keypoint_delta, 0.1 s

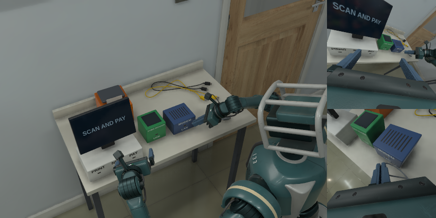R 127 1095 1078, -72 68 16, 24 3 97, 3. L -119 961 779, -2 41 91, 96 -25 13, 110. Base. Camera 1182, -1 68 73, 100 2 0

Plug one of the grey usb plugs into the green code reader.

R479539491505504494502503486 L500500500 B500500500
